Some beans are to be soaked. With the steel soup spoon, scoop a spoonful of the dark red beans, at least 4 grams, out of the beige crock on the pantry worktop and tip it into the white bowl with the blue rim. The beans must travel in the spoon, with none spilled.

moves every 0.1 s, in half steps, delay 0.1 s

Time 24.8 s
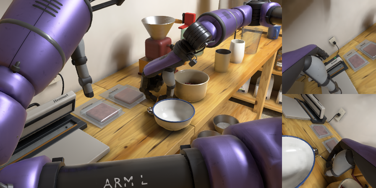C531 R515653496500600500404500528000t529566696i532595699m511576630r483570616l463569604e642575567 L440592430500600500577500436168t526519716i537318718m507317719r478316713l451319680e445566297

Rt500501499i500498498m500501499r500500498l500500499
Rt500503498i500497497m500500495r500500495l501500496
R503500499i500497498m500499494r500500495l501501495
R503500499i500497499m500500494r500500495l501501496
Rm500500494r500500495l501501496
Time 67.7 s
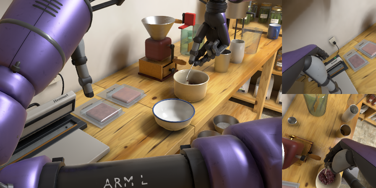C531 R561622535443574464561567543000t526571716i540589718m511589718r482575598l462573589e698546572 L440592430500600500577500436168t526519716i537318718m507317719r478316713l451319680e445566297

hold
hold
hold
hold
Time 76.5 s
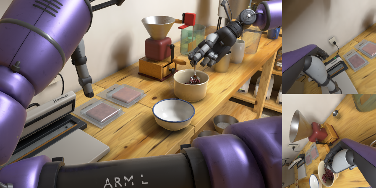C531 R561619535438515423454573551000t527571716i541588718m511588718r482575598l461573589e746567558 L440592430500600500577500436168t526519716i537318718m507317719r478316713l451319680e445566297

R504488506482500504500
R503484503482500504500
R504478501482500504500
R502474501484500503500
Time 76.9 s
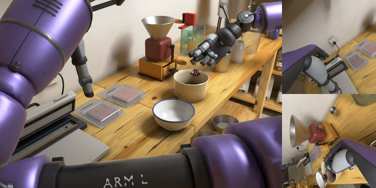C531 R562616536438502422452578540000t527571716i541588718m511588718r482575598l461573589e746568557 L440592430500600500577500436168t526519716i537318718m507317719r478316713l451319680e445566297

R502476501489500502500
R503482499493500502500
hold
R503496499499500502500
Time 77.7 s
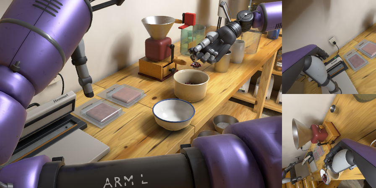C531 R562611537438495422451580534000t527571716i541588718m511588718r482575598l461573589e746569557 L440592430500600500577500436168t526519716i537318718m507317719r478316713l451319680e445566297

hold
Rt497518494
hold
hold
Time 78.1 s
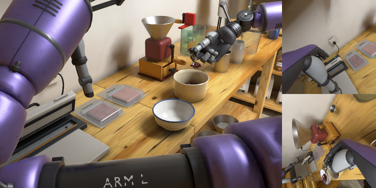C531 R562611537438495422451580534000t526571716i541588718m511588718r482575598l461573589e746569557 L440592430500600500577500436168t526519716i537318718m507317719r478316713l451319680e445566297

hold
Rm499487493
hold
hold
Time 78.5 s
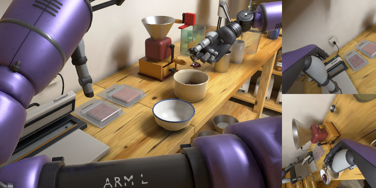C531 R562611537438495422451580534000t526572717i541588718m511588718r482575598l461573589e746569557 L440592430500600500577500436168t526519716i537318718m507317719r478316713l451319680e445566297

hold
R499496491
R495492485
R486488474501500498500e465496522
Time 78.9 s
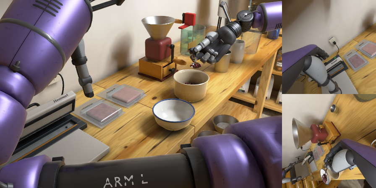C531 R561611536438495422451580534000t526572717i541588718m511588718r482575598l461573589e746569557 L440592430500600500577500436168t526519716i537318718m507317719r478316713l451319680e445566297

R480484466503500497500e462492523
R475478455
R472476448503500497500
R470476447506500496500
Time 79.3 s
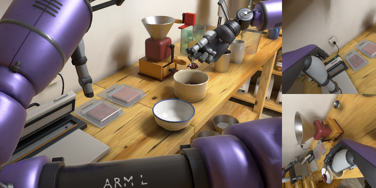C531 R556608528438497422452580535000t526572717i541588718m511588718r482575598l461573589e743567559 L440592430500600500577500436168t526519716i537318718m507317719r478316713l451319680e445566297

R470476447
R470478447505498498500
R470482447506498496500
R468486446506500496500e433476529 Le498508516
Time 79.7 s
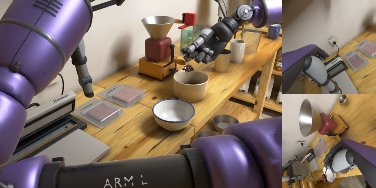C531 R549604516438502421454580538000t526572717i541588718m511588718r482575598l461573589e736565563 L440592430500600500577500436168t526519716i537318718m507317719r478316713l451319680e445566297

R469492444506500496500
R469496444506500496500
R468500446508500496500
R466500446508500496500
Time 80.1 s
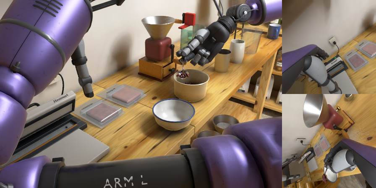C531 R542603505438508422456579542000t526572717i541588718m511588718r482575598l461573589e726560567 L440592430500600500577500436168t526519716i537318718m507317719r478316713l451319680e445566297

R468502446508500496500e418470522
R471502450506500496500
R477500458506500496500
R485500471
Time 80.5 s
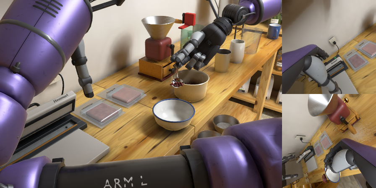C531 R535604494439513422458578546000t526572717i541588718m511588718r482575598l461573589e712554570 L439592430500600500577500436168t526519716i537318718m507317719r478316713l451319680e445566297

R492500480503500497500
R498500489
hold
hold
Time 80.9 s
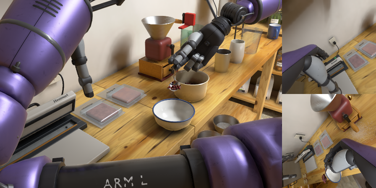C531 R533604491439516422460578548000t526572717i541588718m511588718r482575598l461573589e706552571 L440592430500600500577500436168t526519716i537318718m507317719r478316713l451319680e445566297

hold
hold
hold
hold
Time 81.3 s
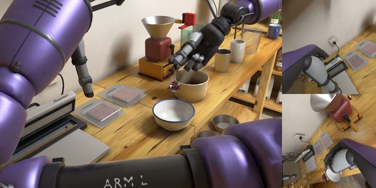C531 R533605491439516422459578548000t526571717i541588718m511588718r482575598l461573589e706552571 L440592430500600500577500436168t526519716i537318718m507317719r478316713l451319680e445566297

hold
hold
hold
hold
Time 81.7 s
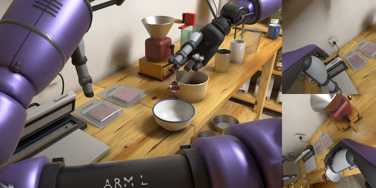C531 R533605491439516422459578548000t526571717i541588718m511588718r482575598l461573589e706552571 L440592430500600500577500436168t526519716i537318718m507317719r478316713l451319680e445566297

hold
hold
hold
hold
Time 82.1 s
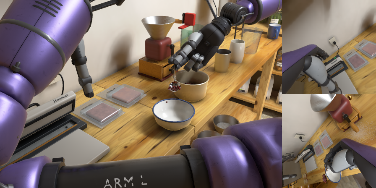C531 R533605491439516422459578548000t526572717i541588718m511588718r482575598l461573589e706552571 L440592430500600500577500436168t526519716i537318718m507317719r478316713l451319680e445566297

hold
hold
hold
hold
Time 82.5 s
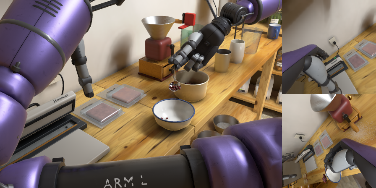C531 R533605491439516422459578548000t526572717i541588718m511588718r482575598l461573589e706552571 L440592430500600500577500436168t526519716i537318718m507317719r478316713l451319680e445566297

hold
hold
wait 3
R502502494502500501500
R503506492507500498500
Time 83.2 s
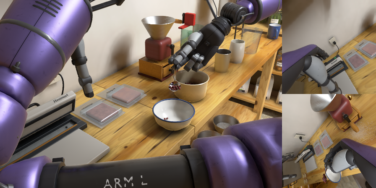C531 R533605491439516422459578548000t526572717i541588718m511588718r482575598l461573589e706552571 L440592430500600500577500436168t526519716i537318718m507317719r478316713l451319680e445566297

R502514488512502496500
R501518485517502493500
R500520481520502492500t496518493
R499520478522502493500e439476506
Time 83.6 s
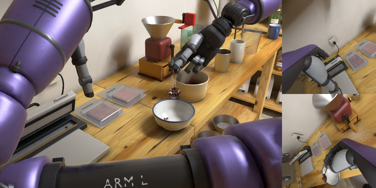C531 R533609489439526425462573556000t526572717i541588718m511588718r482575598l461573589e703550572 L440592430500600500577500436168t526519716i537318718m507317719r478316713l451319680e445566297

R498518476524502493500e431470503
R498512476526502492500e425470501
R501510473526502492500e422470498
R497496471527502495500e417462494
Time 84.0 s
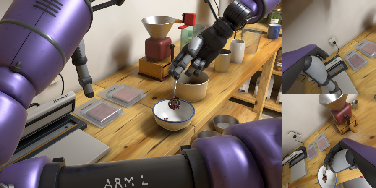C531 R533614485440543433467563570000t526572717i541588718m511588718r482575598l461573589e692544572 L440592430500600500577500436168t526519716i537318718m507317719r478316713l451319680e445566297

R497488465528500493500
R497480461530500493500
R495478460532500494500
R495476460534498495500
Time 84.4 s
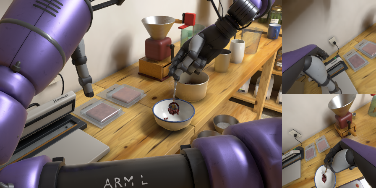C531 R532612480440558445469547583000t526572717i541588718m511588718r482575598l461573589e676533570 L440592430500600499577500436168t526519716i537318718m507317719r478316713l451319680e445566297

R496476456534498495500
R497476454534500495500e389426448
R493478453535500495500
R494478451536498494500
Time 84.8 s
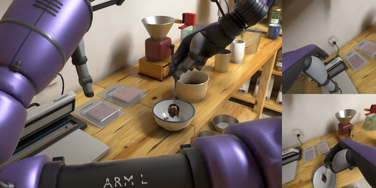C531 R531608472442572462471525592000t526572717i541588718m511588718r482575598l461573589e654516560 L440592430500600499577500436168t526519716i537318718m507317719r478316713l451319680e445566297

R496480450536498494500
R496480452535500495500
R496484452535500495500e396464415
R496488452535500495500e401474412
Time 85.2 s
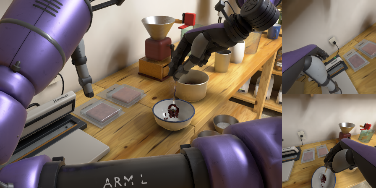C531 R531604464445582483471500596000t526572717i541588718m511588718r482575598l461573589e630499541 L440592430500600499577500436168t526519716i537318718m507317719r478316713l451319680e445566297

R496494452534500495500e408476406
R494496449534500495500e408494411
R496498452534500495500e415502415
R496502456531500496500e427502413
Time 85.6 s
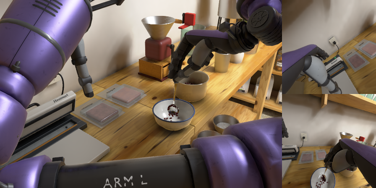C531 R530603456448585506470476592000t526572717i541588718m511588718r482575598l461573589e609492517 L440592430500600499577500436168t526519716i537318718m507317719r478316713l451319680e445566297

R497500465522498497500e450510442
R500500477513498498500e469522481
R501500490506498500500e485524507
hold
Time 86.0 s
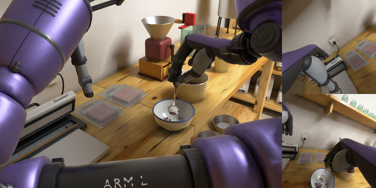C531 R529603451449584519470462587000t526572716i541588718m511588718r482575598l461573589e596491499 L440592430500600500577500436168t526519716i537318718m507317719r478316713l451319680e445566297

R502498501496498501500e510522544
R504494508491498501500e519530566
R505490521482498502500
R507488530475498504500
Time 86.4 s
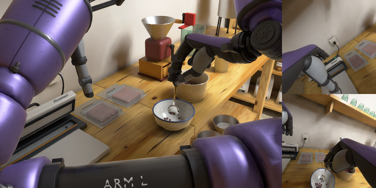C531 R529603452449584516469465588000t526572716i541588718m511588718r482575598l461573589e596495503 L440592430500600500577500436168t526519716i537318718m507317719r478316713l451319680e445566297

R508484537471498505500
R509482541469498504500
R509482541469496504500
R507484541469496504500 L503498499
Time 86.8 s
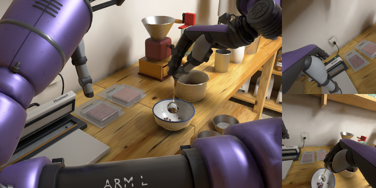C531 R530600459447585496468485594000t526572716i541588718m511588718r482575598l461573589e612499526 L440592430500600500577500436168t526519716i537318718m507317719r478316713l451319680e445566297

R508484539469496504500
R508486539470494507500
R508486539470494508500
R508486539470494508500
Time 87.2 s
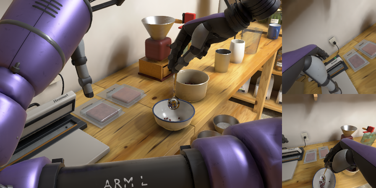C531 R530597466445580474464506593000t526572716i541588718m511588718r482575598l461573589e635509549 L440592430500600500577500436168t526519716i537318718m507317719r478316713l451319680e445566296

R506484536470492508500
R507486534472492507500
R506488532476494507500
R505492523483498507500
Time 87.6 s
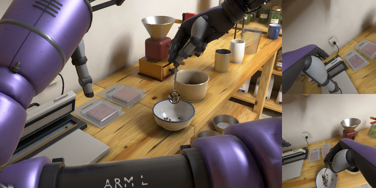C531 R531594472444571457459522589000t526572716i541588718m511588718r482575598l461573589e660524565 L440592430500600500576500436168t526519716i537318718m507317719r478316713l451319680e445566297

R504494512490500505500
R504496501495500502500
R501496496
R501498498502502501500
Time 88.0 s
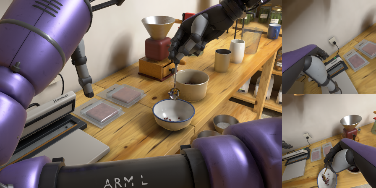C531 R531593475444565449457529585000t526572716i541588718m511588718r482575598l461573589e671531569 L440592430500600500577500436168t526519716i537318718m507317719r478316713l451319680e445566297

hold
hold
hold
hold
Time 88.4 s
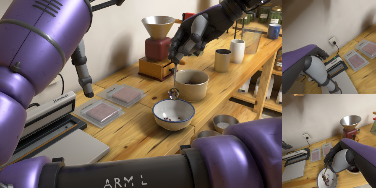C531 R531593476443565450457528586000t526572716i541588718m511588718r482575598l461573589e670531568 L440592430500600500577500436168t526519716i537318718m507317719r478316713l451319680e445566297

R502498494
hold
hold
R506496506
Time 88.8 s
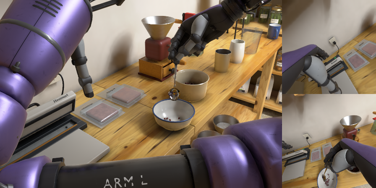C531 R531593475443565450457528586000t526572716i541588718m511588718r482575598l461573589e670530568 L440592430500600500577500436168t526519716i537318718m507317719r478316713l451319680e445566297

R510494519
R520492539499498497500e554518508
R529490557e579524511
R537486575499498497500e593532507
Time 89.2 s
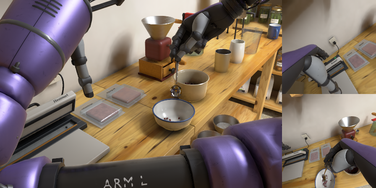C531 R533592480444566450457529586000t526572716i541588718m511588718r482575598l461573589e676531569 L439592430500600500577500436168t526519716i537318718m507317719r478316713l451319680e445566297

R541486582499500497500e594534503
R542488587499500497500e592534498
R540490586501500496500
R540492586
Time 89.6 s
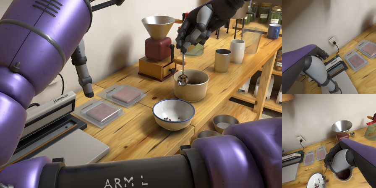C531 R542590500446567448457531585000t526572716i541588718m511588718r482575598l461573589e700537570 L440592430500600500576500436168t526519716i537318718m507317719r478316713l451319680e445566297

R540496586503504499500
R539500583
R537502583504504501500e548530489
R533512575e537526490
